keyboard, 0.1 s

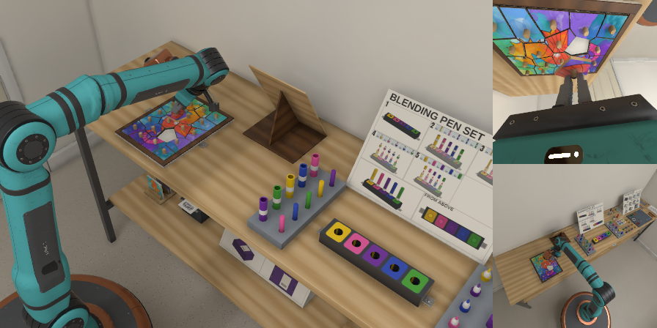R -216 965 1248, -51 82 26, -43 2 -90, 10. Base. Camera 1092, 0 69 72, 100 1 0

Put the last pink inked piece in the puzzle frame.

> a8 f16 w2 q1 x10
